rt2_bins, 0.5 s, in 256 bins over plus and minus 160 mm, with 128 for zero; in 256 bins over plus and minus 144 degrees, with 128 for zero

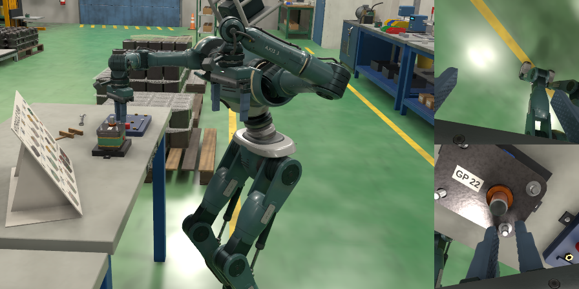R 439 -206 113, 0 0 -100, 26 -97 0, 21. L 351 438 294, 0 1 -100, 12 -99 -1, 110. Base. Camera 970 1476 623, -46 -82 -33, -88 48 3

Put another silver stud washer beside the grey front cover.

0 107 80 147 128 128 128 200 128 128 128 128 128 128 0 128 128 128
